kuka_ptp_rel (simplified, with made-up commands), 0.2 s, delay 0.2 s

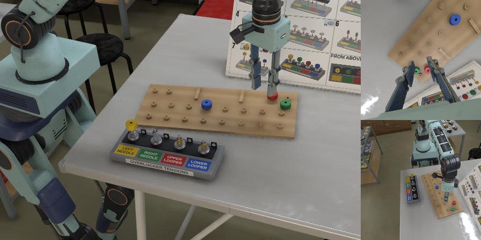R joints -9 44 5 64 -3 72 -60, 634 128 97, -1 0 -100, -96 27 1, 35. Torso joints 396. Base. Camera 1003 -885 870, -40 66 -63, 88 46 -8

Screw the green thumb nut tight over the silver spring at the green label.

PTP_REL {A1 -0.35, A2 4.63, A3 2.31, A4 -7.05, A5 -2.15, A6 3.03, A7 -11.65}
